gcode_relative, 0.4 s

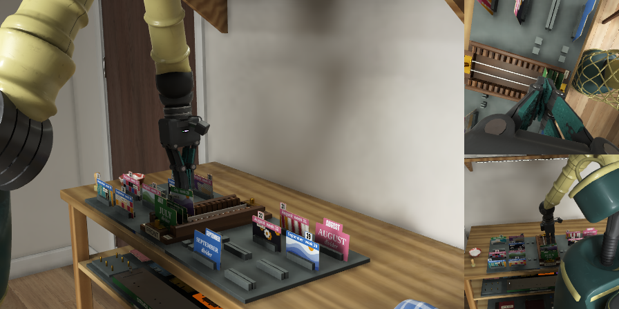R 620 -118 133, -4 -10 -99, -94 35 0, 0. Camera -486 -1029 541, 80 56 -24, 57 -82 -2

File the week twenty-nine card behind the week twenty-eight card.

G91 G1 X1.0 Y1.0 Z-12.8 A1.3 B-0.3 C0.0 S0.0
